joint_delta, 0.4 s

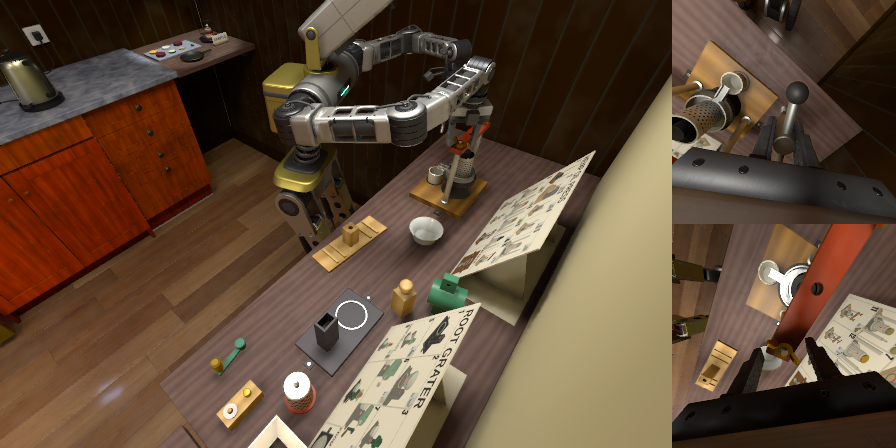R joints 100 5 -88 72 -81 96 -43, 470 32 271, 0 0 -100, 93 36 0, 58. L joints 86 63 -76 113 -88 100 -122, 400 272 232, 0 0 -100, -14 99 0, 23. Torso joints 442. Base. Camera 452 -929 846, -27 64 -72, 94 35 -4

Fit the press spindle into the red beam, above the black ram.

R505501493500507495704476 L501500501500501501501490 B500500500
